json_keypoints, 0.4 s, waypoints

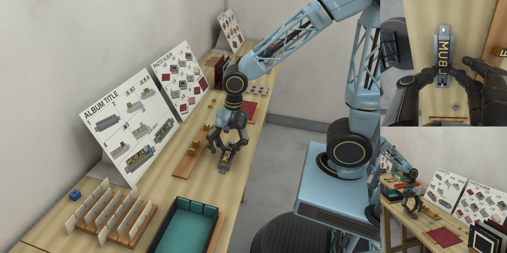R 448 119 49, 0 0 -100, 100 9 0, 19, tips 0 -23 177, 30 51 178, 0 19 179, -30 51 178. Base. Camera 209 931 681, 38 -75 -54, -90 -44 0
{"arm": {"points": [448.5, 118.4, 168.6, 429.0, 116.9, 48.6, 467.7, 120.4, 48.6], "thumb": [0.0, -22.9, 177.3], "index": [30.3, 50.7, 178.0], "middle": [0.0, 19.2, 179.2], "ring": [-30.3, 50.7, 178.0]}, "base": [0.0, 0.0, 0.000]}

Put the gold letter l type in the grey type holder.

{"arm": {"points": [449.4, 118.4, 168.2, 415.4, 115.7, 48.3, 482.9, 121.7, 48.1], "thumb": [0.0, -42.3, 176.7], "index": [30.3, 50.9, 177.8], "middle": [0.0, 31.3, 178.8], "ring": [-30.3, 50.9, 177.8]}, "base": [-0.1, 0.0, 0.000]}
